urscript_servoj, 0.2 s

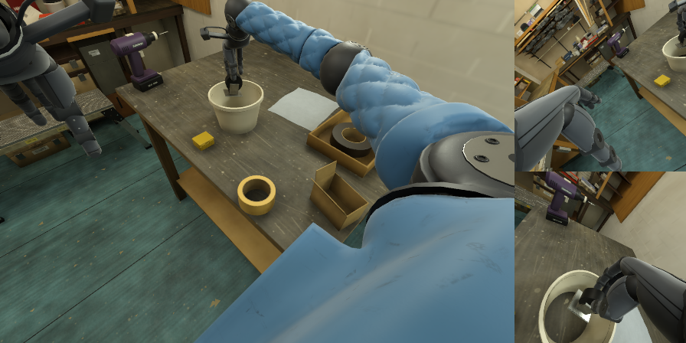R joints 82 45 -64 53 51 -69 38, 685 -501 198, 0 1 -100, 86 -51 -1, 18, tips 16 30 123, 25 64 125, 6 65 125, -13 56 119. L joints 111 7 -83 99 72 -97 89, 467 -51 346, 0 0 -100, -100 0 0, 96, tips 17 13 122, 29 -106 123, 6 -107 125, -18 -107 121. Torso joints 421. Camera 99 -56 552, 48 -45 -75, -69 -73 0
servoj([1.4246, 0.7843, -1.1242, 0.9261, 0.8928, -1.1974, 0.6638]) # right
rq_move(208) # right
set_thumb([0.016, 0.030, 0.123]) # right
set_index([0.025, 0.064, 0.125]) # right
set_middle([0.006, 0.065, 0.125]) # right
set_ring([-0.013, 0.056, 0.119]) # right
servoj([1.9451, 0.1300, -1.4517, 1.7211, 1.2583, -1.6900, 1.5543]) # left
rq_move(0) # left
set_thumb([0.017, 0.013, 0.122]) # left
set_index([0.029, -0.106, 0.123]) # left
set_middle([0.006, -0.107, 0.125]) # left
set_ring([-0.018, -0.107, 0.121]) # left
set_torso([0.421])

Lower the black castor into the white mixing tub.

servoj([1.3487, 0.7734, -1.1480, 0.8818, 0.8997, -1.0741, 0.6538]) # right
rq_move(247) # right
set_thumb([0.023, 0.062, 0.109]) # right
set_index([0.023, 0.043, 0.117]) # right
set_middle([0.006, 0.054, 0.120]) # right
set_ring([-0.014, 0.056, 0.119]) # right
servoj([1.9459, 0.1306, -1.4508, 1.7217, 1.2596, -1.6908, 1.5541]) # left
